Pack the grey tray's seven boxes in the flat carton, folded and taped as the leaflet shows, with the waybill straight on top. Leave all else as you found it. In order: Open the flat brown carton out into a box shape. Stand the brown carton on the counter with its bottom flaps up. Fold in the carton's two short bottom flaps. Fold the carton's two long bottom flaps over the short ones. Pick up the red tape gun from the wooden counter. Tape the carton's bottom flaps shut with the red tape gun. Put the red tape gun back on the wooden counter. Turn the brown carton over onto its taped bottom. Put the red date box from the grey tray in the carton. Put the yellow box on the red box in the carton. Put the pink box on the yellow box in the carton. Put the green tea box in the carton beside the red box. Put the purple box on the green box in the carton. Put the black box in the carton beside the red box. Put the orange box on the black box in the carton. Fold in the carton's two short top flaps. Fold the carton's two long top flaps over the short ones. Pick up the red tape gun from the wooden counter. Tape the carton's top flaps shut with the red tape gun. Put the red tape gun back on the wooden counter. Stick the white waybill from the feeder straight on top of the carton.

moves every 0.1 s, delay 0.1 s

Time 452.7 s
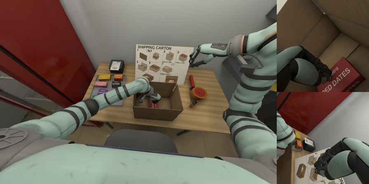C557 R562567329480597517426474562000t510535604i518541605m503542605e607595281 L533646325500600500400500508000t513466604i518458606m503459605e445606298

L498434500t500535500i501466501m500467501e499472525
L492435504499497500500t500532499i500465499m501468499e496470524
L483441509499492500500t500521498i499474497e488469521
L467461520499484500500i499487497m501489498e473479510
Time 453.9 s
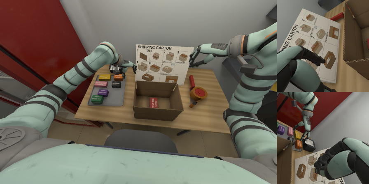C557 R562567329480597517426474562000t510535604i518541605m503542605e607595281 L489607355500600500421500438070t513503604i517422607m504418605e413587303

L453526531501477501500i500496498
L455530530501478500500i500496498
L455531529501478500500i500496498
L455531529501478501500i501496498
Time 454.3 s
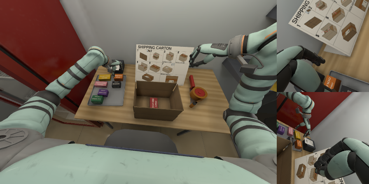C557 R562567329480597517426474562000t510535604i518541605m503542605e608595281 L468618369501600500448500415070t513503604i517422607m504418605e407591297

L456531529501478501500i501496498
L456532529501478501500i501497498
L456532529501478501500i500497498
L456531529501478501500i500497498
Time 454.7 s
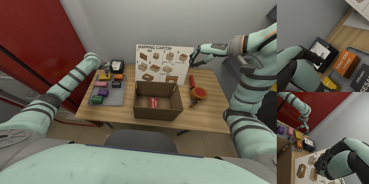C557 R562567329480597517426474562000t510535604i518541605m503542605e608595281 L448633382500600500479500402070t513503604i518422607m504418605e408594295

L460529527501480501500i500496498
L476517516501488501500i500496498
L493505504i500496498
Li500496498
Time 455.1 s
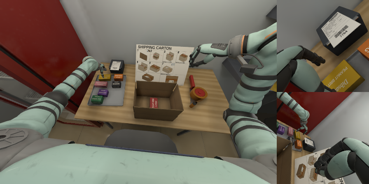C557 R562567329480597517426474562000t510535604i518541605m503542605e608595281 L432644393500600499505499400070t513503604i518422607m504418605e414594299

Li500497498
Li500497498
Li500497498
Li500496498
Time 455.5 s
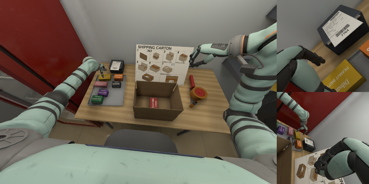C557 R562567329480597517426474562000t510535604i518541605m503542605e608595281 L432645393500600500506500400070t513503604i517422607m504418605e414594299

Li500496498
Li501496498
L501498499i501496498
L501499499500499500500i501496498
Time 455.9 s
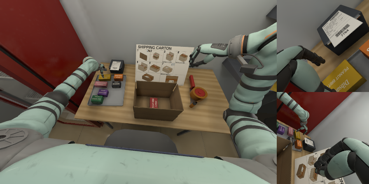C557 R562567329480597517426474562000t510535604i518541605m503542605e608595281 L432645393500600500506500400070t513503604i517422607m504418605e414594299

Li500496498
L500498499i500497498
Li500497498
L500507499i500497498
L500524499i500496498
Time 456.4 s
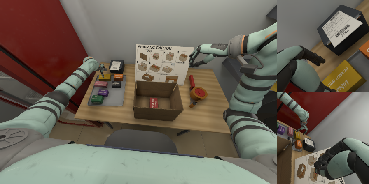C557 R562567329480597517426474562000t510535604i518541605m503542605e608595281 L432645394500600500507500400070t513503604i518422607m504418605e414594299

L500530499i500496498
L500523499i500496498
L500512499i500497498
Li500497498
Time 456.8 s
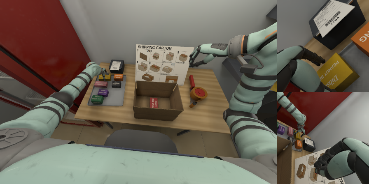C557 R562567329480597517426474562000t510535604i518541605m503542605e608595281 L432655394500600500507500400070t513503604i517422607m504418605e418596300

L500499498i500497498
Li501496497
Li501495496
Li501495496
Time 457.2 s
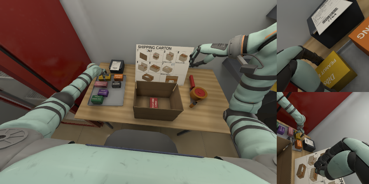C557 R562567329480597517426474562000t510535604i518541605m503542605e607595281 L432657394500600500507500400071t513503604i517421607m504418605e419597300

Lt500497500i500498499m500503500
Lt500495500i500506501m500505500
Lt500495500i500511502
Lt500495500i500509501m500505500
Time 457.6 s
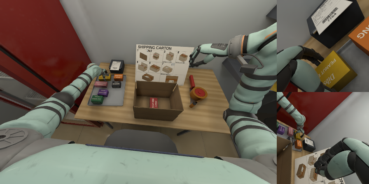C557 R562567329480597517426474562000t510535604i518541605m503542605e607595281 L432657394500600500507500400068t513501605i518418604m504421605e419597300

Lt500495500i500506500m500505500
Lt500495500i500505500m499500500
Lt500495500i499500500
Lt500497500i500502500m500501500
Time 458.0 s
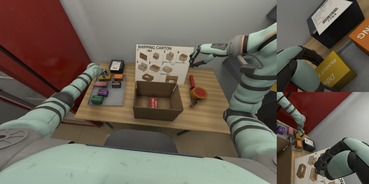C557 R562567328480597517426474562000t510535604i518541605m503542605e608595281 L432657394500600500507500400057t513495605i518427605m504423605e419596299

Lt500494500i500505500m500503500
Lt500493500i500506500m500504500
Lt500491500i500508500m500506500
Lt500490500i500508500m500507500
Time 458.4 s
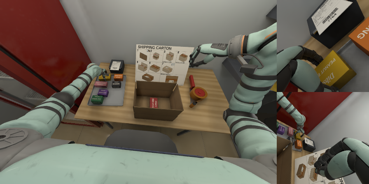C557 R562567329480597517426474562000t510535604i518541605m503542605e607595281 L432657394500600500507500400054t513493605i518429605m503423605e419597300

Lt501489499i500509499
Lt501488499i499510499m500507499
Lt501487499i499511499
Lt501486498i499512499m500507499
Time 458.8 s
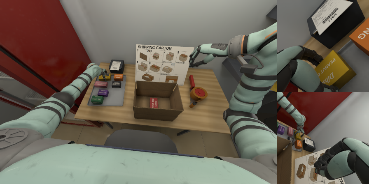C557 R562567328480597517426474562000t510535604i518541605m503542605e608595281 L432657394500600500507500400052t512491605i518429605m503425605e419597299

Lt502484498i499515499m500506500
hold
L500495499
L501476499500501500500
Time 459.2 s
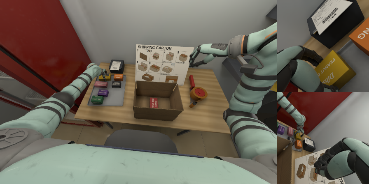C557 R562567329480597517426474562000t510535604i518541605m503542605e607595281 L432657394500600500507500400050t513491604i518429605m503428605e419597300

L504456497500502500500
L515450488500507500500
L527452479500513499500
L537457473500518499500
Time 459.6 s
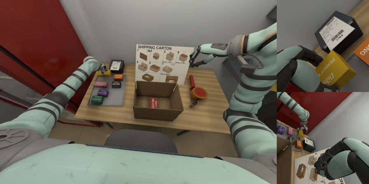C557 R562567328480597517426474562000t510535604i518541605m503542605e608595281 L437640390500600501499501400050t513492604i517430606m503429605e413595297

L543462470499521500500t500482498m500503499
L545464469499522500500
L546464469499523500500
L546463468499523500500
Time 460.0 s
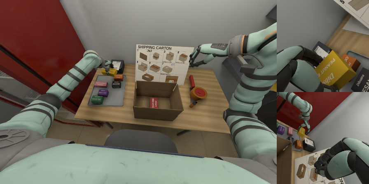C557 R562567329480597517426474562000t510535604i518541605m503542605e608595281 L455624378500600501468501405050t512492604i517430606m503429605e408593295

L546463468499522500500
L546464468499522499500
L546465467499523499500
L548471466499524500500
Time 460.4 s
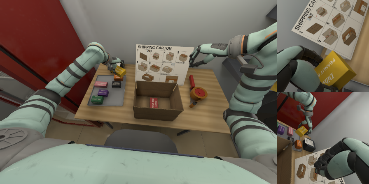C557 R562567329480597517426474562000t510535604i518541605m503542605e608595281 L473611366499600501442501418050t512492604i517430606m503428605e408589299

L551478465499525500500
L553486463499526499500
L553493462499526499500
L553497462499526500500
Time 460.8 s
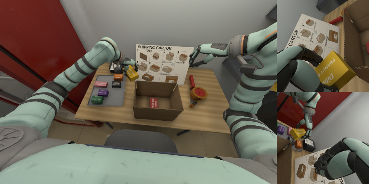C557 R562567329480597517426474562000t510535604i518541605m503542605e607595281 L498602349500600501414500449050t512492604i517430606m503428605e416585306

L554497462500527500500e539504512
L554497462500527499500t503483498e543505510
L552500463499525499500e544503508
L545514467499522499500
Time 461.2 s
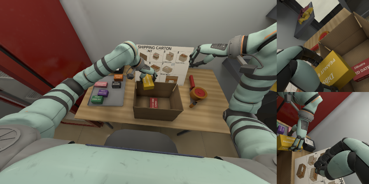C557 R562568329480597517426474562000t510535604i518541605m503542605e607595281 L521602333499600500401500487050t512492604i517430606m503428605e432586312

L535529474500518499500
L519544485500510499500
L504554495
L498558498e501533474
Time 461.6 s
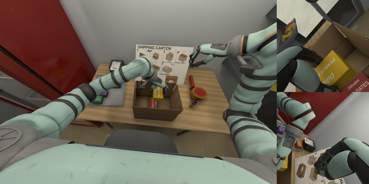C557 R561568329480597517426474562000t510535604i518541605m503542605e607595281 L533614325499600500400499508050t513492605i517430606m503429605e444593309

L498557499e503530474
L499549499501500500500t500482498i500513498e503522479
L499539499
L499529499
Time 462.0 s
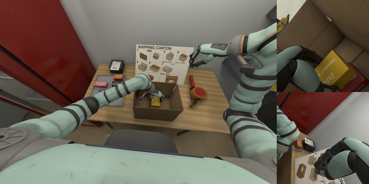C557 R562567329480597517426474562000t510535604i518541605m503542605e607595281 L534639325500600500400500508050t513492605i517430605m503429605e446605299

L499519499
L498508499
L498501499
hold
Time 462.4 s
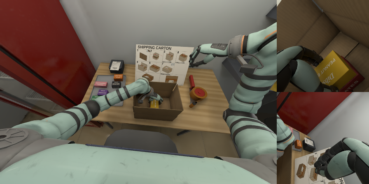C557 R562567329480597517426474562000t510535604i518541605m503542605e607595281 L534648325500600500400500508050t512492604i518430605m503428605e446608296

hold
hold
hold
L498498499
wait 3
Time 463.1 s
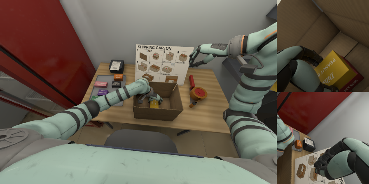C557 R562567329480597517426474562000t510535604i518541605m503542605e607595281 L533649325500600500400500508050t512492604i518430605m503428605e446609295

L499499499t501491500i500507500m500502500
Lt501500500i500501500m500501500
Lt500501500i500499500m500499500
Lt500501500i500498500m500498500
Lt500502500i500498500m500497500
Lt500502500i500497500m500497500
Lt500504500i500496500m500496500
Lm500498500
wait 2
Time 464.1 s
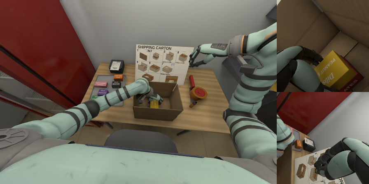C557 R562567329480597517426474562000t510535604i518541605m503542605e607595281 L533649325500600500400500508061t512498605i518424605m503424605e446609295

hold
Lt501500500
L499486499
L499465499
L499448499
L499438499e498477523
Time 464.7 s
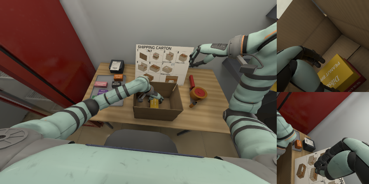C557 R562567329480597517426474562000t510535604i518541605m503542605e607595281 L533644325500600500400500508061t513498605i518424605m503424605e445606298

L496435500499499500500e499472525
L492435503499497500500e495467526
L478447509499491501500e483471519
L458470518498483502500e466482507
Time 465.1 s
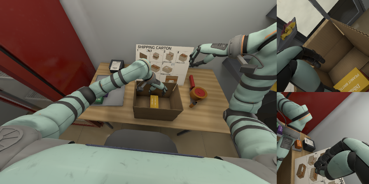C557 R562567329480597517426474562000t510535604i518541605m503542605e607595281 L532614325500600500400500506061t513498605i518424605m503424605e443594308

L444487525498477502500e454491497
L439496527498475502500e452494491
L438499528497474502500e455494488
L439499528497474503500e458492486
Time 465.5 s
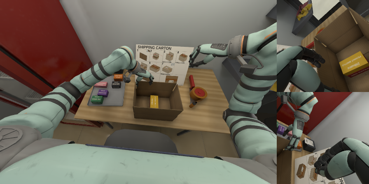C557 R561567329480597517426474562000t510535604i518541605m503542605e607595281 L514606334498600498402498479061t513498605i518424605m503424605e425589308

L441503527498475503500e462493484
L443510527498475503500e467496481
L445518525498476503500e473501480
L448524523499478503500e479506479
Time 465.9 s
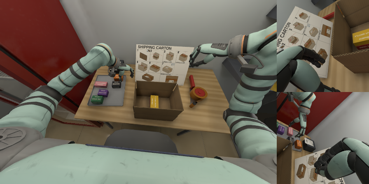C557 R562567329480597517426474562000t510535604i518541605m503542605e607595281 L485609347497600492420493440061t513498605i518424605m503424605e408587301

L450530523499479503500
L451531523499479503500
L451532522499480502500
L451532521499480502500
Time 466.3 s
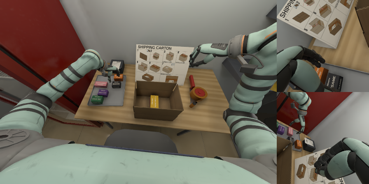C557 R562567329480597517426474562000t510535604i518541605m503542605e608595281 L463621358496599488444488418061t513498605i518424605m503424605e401589292

L452532521499479503500
L452531522499479503500
L451531522499480503500
L451532521499480503500
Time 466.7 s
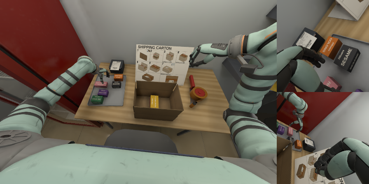C557 R562567329480597517426474562000t510535604i518541605m503542605e608595281 L442635368498599484472484405061t513498605i518424605m503424605e399592288

L463525515500484502500
L483512506501492502500
hold
L500499499
